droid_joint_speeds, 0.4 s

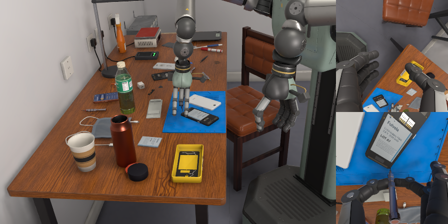R joints 114 35 -126 111 -64 5 102, 511 -211 66, 7 -5 -100, 51 86 0, 5, tips 0 -13 129, 23 81 144, 0 10 131, -23 81 144. L joints 139 55 -126 125 -76 15 -26, 472 291 216, 18 0 -98, 98 -2 18, 52, tips 0 36 145, 23 -34 146, 0 -34 146, -23 -34 146. Torso joints 629. Base. Camera 1056 971 770, -33 -80 -49, -90 42 -8

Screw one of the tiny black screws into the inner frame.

[0.14, 0.09, -0.21, 0.09, 0.30, 0.06, -2.27, 1.00, 0.000, 0.000, 0.000, 0.000, 0.000, 0.000, 0.000, 0.000, 0.000, 0.000, 0.000, 0.000, 0.00, 0.00, 0.00, 0.00, 0.00, 0.00, 0.00, 0.59, 0.000, 0.000, 0.000, 0.000, 0.000, 0.000, 0.000, 0.000, 0.000, 0.000, 0.000, 0.000, 0.001, 0.000, 0.000, 0.000]
